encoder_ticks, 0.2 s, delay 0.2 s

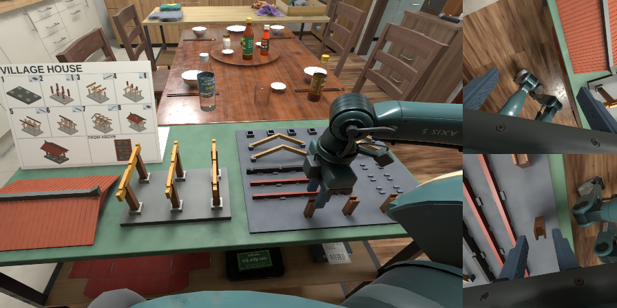R joints 68 90 -78 136 -97 83 -22, 289 -337 91, 0 0 -100, -93 37 0, 34. L joints 130 63 -111 107 -70 99 -103, 410 312 278, 1 1 -100, 58 -82 0, 110. Torso joints 314. Base. Head -26 43. Camera 104 -36 497, 66 -32 -68, -44 -90 0
2827,3074,1162,3597,945,2997,1799,34,3522,2760,780,3261,1254,3169,879,110,314,0,0,2048,1754,2537

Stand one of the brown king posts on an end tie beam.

2778,3059,1126,3580,881,2939,1807,34,3522,2760,780,3261,1254,3169,879,110,314,0,0,2048,1754,2537
